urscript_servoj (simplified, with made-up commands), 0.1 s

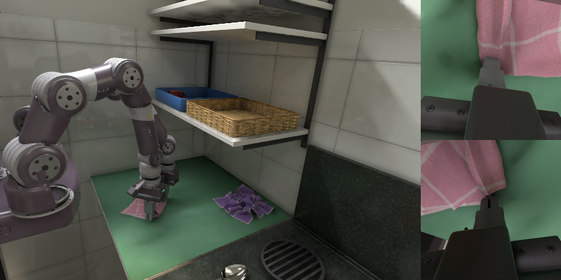R joints -17 25 39 104 -4 14 -23, 353 -104 861, -4 -3 -100, 69 -73 -1, 2. L joints -26 44 29 75 6 35 -117, 445 -12 855, -7 -3 -100, -66 75 3, 0. Torso joints 739. Base. Camera 100 -836 1415, 53 79 -33, 84 -54 6
right: servoj([-0.2937, 0.4436, 0.6815, 1.8185, -0.0651, 0.2411, -0.4023])
right: rq_move(249)
left: servoj([-0.4543, 0.7677, 0.5049, 1.3130, 0.0967, 0.6086, -2.0428])
left: rq_move(255)
set_torso([0.739])
set_base([0.000, 0.000, 0.0000])

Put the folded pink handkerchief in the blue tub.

right: servoj([-0.2766, 0.4475, 0.6764, 1.8150, -0.0792, 0.2458, -0.4435])
right: rq_move(242)
left: servoj([-0.4541, 0.7700, 0.5053, 1.3120, 0.0956, 0.6076, -2.0417])
set_base([0.000, 0.000, -0.0001])
